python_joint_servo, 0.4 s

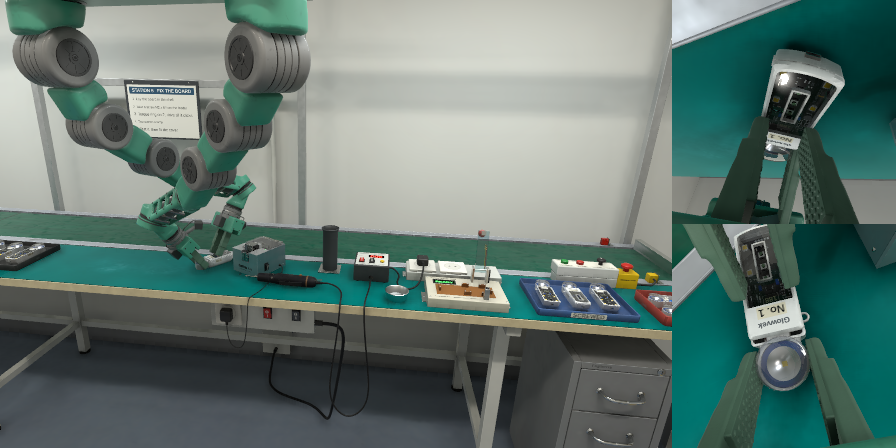R joints -62 40 -3 27 117 81 81, 392 189 12, 54 -26 -80, -44 -90 0, 36. L joints -13 27 16 28 129 126 -58, 435 167 33, -45 23 -87, -45 -89 0, 26. Torso joints 411. Base. Camera -784 -580 599, 92 25 -31, 27 -96 2
right.servo_j([-1.078, 0.695, -0.045, 0.475, 2.041, 1.417, 1.418])
right.gripper.move(0.036)
left.servo_j([-0.223, 0.472, 0.285, 0.493, 2.245, 2.195, -1.005])
left.gripper.move(0.026)
torso.move(0.411)
base.move(0.000, 0.000, 0.000)

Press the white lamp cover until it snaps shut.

right.servo_j([-1.077, 0.683, -0.037, 0.486, 2.038, 1.425, 1.410])
right.gripper.move(0.000)
left.servo_j([-0.224, 0.522, 0.220, 0.469, 2.284, 2.132, -0.962])
